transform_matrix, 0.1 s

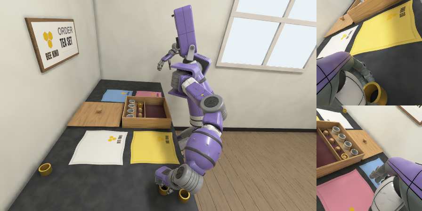R 365 -260 283, 0 0 -100, 53 85 0, 96, tips 15 -12 123, 21 106 124, 4 106 125, -13 107 122. L -70 603 32, 0 0 -100, -90 43 0, 37, tips 15 -20 124, 25 -72 125, 6 -73 125, -10 -41 59. Base. Camera -171 985 648, 36 -79 -49, -88 -46 10
right matrix: -0.848 0.530 -0.001 0.365 0.530 0.848 0.001 -0.260 0.001 0.000 -1.000 0.283; gripper: 0.096; thumb: 0.015 -0.012 0.123; index: 0.021 0.106 0.124; middle: 0.004 0.106 0.125; ring: -0.013 0.107 0.122
left matrix: -0.426 -0.905 -0.003 -0.070 -0.905 0.426 -0.005 0.603 0.005 0.001 -1.000 0.032; gripper: 0.037; thumb: 0.015 -0.020 0.124; index: 0.025 -0.072 0.125; middle: 0.006 -0.073 0.125; ring: -0.010 -0.041 0.059
base: 0.000 0.000 0.000

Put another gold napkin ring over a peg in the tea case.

left matrix: -0.426 -0.905 -0.003 -0.070 -0.905 0.426 -0.005 0.603 0.005 0.001 -1.000 0.044; gripper: 0.022; thumb: 0.017 -0.038 0.120; index: 0.023 -0.063 0.123; middle: 0.006 -0.065 0.123; ring: -0.010 -0.041 0.058
